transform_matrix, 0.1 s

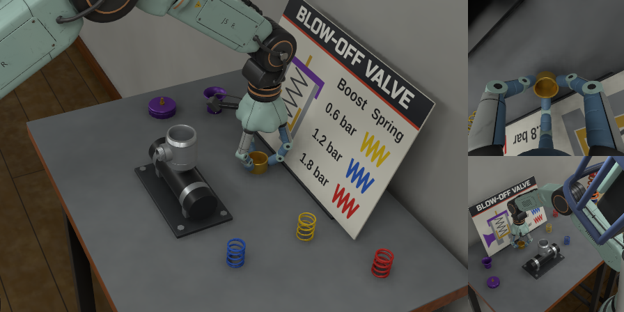R 597 -23 27, 0 0 -100, 94 34 0, 37, tips 0 -27 145, 23 13 145, -22 13 145. Base. Camera -30 -819 857, 45 63 -63, 83 -55 5
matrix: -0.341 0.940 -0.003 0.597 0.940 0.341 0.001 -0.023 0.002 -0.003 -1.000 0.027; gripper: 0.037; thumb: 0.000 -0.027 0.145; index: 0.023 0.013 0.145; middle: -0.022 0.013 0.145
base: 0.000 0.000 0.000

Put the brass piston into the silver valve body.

matrix: -0.342 0.940 -0.003 0.597 0.940 0.342 0.001 -0.023 0.002 -0.003 -1.000 0.029; gripper: 0.020; thumb: 0.000 -0.003 0.135; index: -0.006 -0.003 0.129; middle: 0.006 -0.004 0.129
